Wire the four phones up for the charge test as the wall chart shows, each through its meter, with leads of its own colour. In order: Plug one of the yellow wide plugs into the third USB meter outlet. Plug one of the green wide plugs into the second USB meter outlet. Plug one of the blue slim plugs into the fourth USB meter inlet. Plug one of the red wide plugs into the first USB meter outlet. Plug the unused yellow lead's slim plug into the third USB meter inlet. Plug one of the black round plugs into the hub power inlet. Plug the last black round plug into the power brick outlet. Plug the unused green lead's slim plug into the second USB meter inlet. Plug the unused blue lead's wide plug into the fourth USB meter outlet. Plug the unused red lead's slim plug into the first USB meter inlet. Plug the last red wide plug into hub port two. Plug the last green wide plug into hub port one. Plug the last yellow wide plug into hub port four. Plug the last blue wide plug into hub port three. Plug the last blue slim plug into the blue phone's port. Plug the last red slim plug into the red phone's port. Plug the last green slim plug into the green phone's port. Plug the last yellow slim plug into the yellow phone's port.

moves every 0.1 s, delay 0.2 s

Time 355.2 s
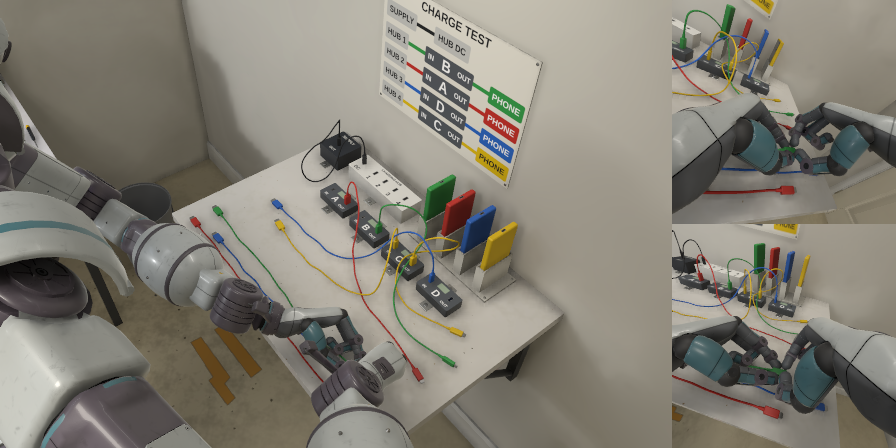C546 R516759397480594527581500559000t524544634i527570636m509556579e510654265 L511759404558547433426496433000t524456653i524429655m509446581e367732489

Rt500499500
Rt500499500i500502500
Rt500498500i500502500
Rt500494500i499505500m500500501
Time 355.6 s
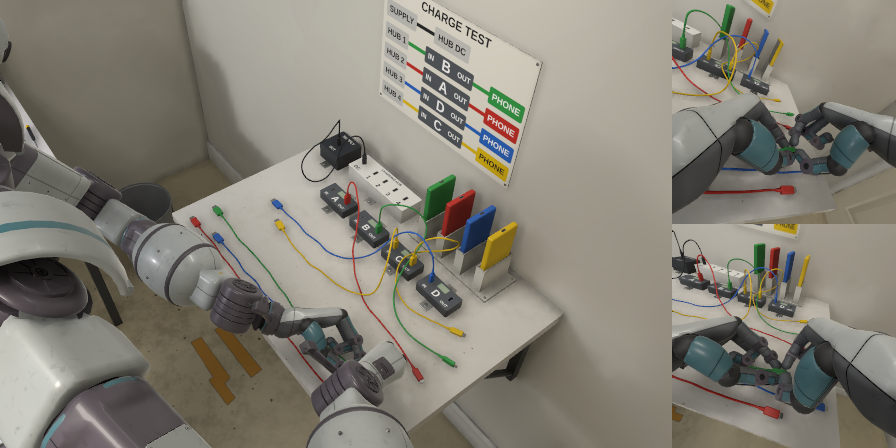C546 R516759398480594527581500559001t524543634i527571636m509556579e510654265 L511759404558547433426496433000t525456653i524429655m509446581e367732489

Rt500490501i499508499m500499506
Rt501491500m500500507
Rt501494499m500500507
Rm500500507
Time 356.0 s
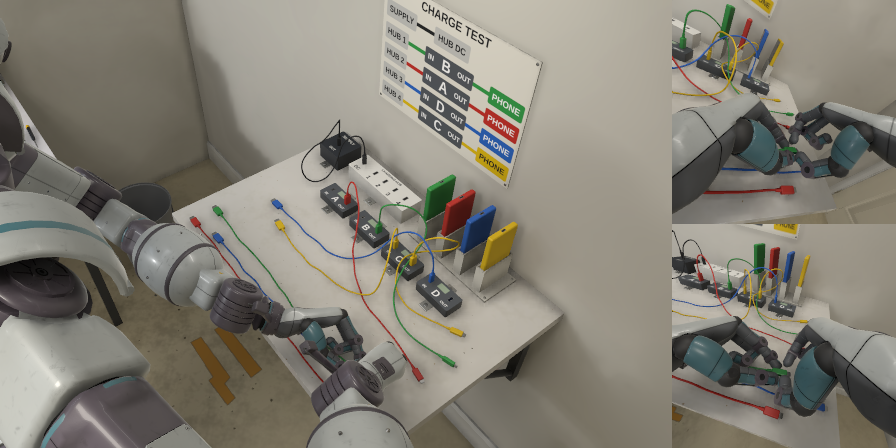C546 R516759398480594527581500559011t524536634i526578636m509555583e510654265 L511758404558547433426495433000t525456653i524429655m509446581e367732489

Rm500499506
Rt501500499m500499504
Rt501501499m500499502
Rt501502499
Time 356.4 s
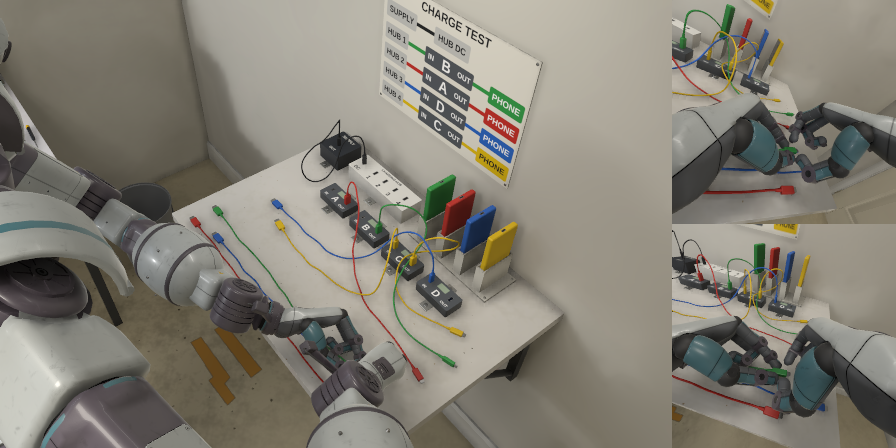C546 R516759398480594527581500559015t524532633i526580635m509555591e510654265 L511758404558547433426496433000t525456653i524429655m509446581e367732489

Rt500502500
Rt500502500
Rt500502500
hold
Rt500501501
Rt500501502
R500499500
Rt500500501
R500499500t499500501
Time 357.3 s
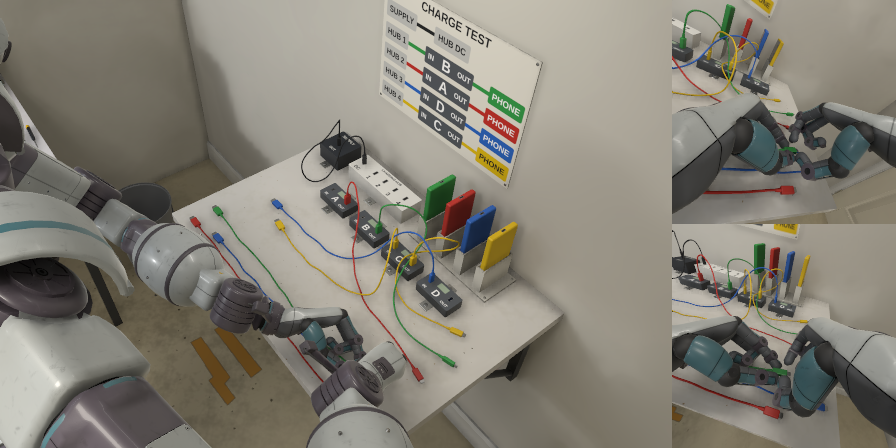C546 R516759398480594527581500559011t525536633i526580635m509554592e510654265 L511759404558547433426495433000t525456653i524429655m509446581e367732489

R503494497502500501500
R507485490506500504500t500499500
R513479482509500506500
R518479474510500507500t500501499
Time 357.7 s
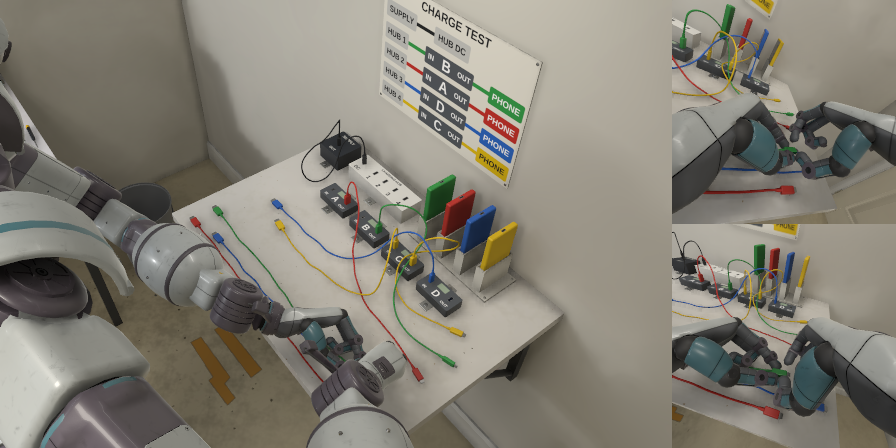C546 R517758397480594528581500559011t524536634i526580635m509554593e510653265 L511759404558547433426495433000t525456653i524429655m509446581e367732489

R517484477508500506500
R510492487505500504500
hold
hold
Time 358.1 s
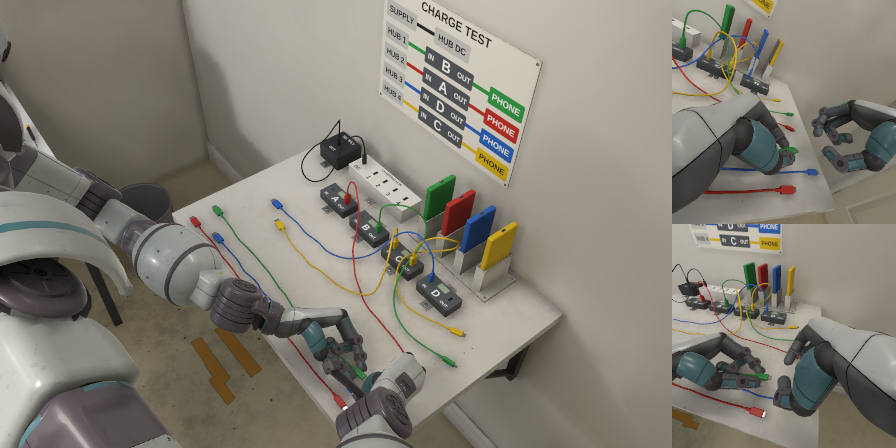C546 R522750389472588539581499559010t524536633i526580635m509554592e503643256 L511758404558547433426496433000t525456653i524429655m509446581e367732489

hold
hold
hold
L496485513505501504500
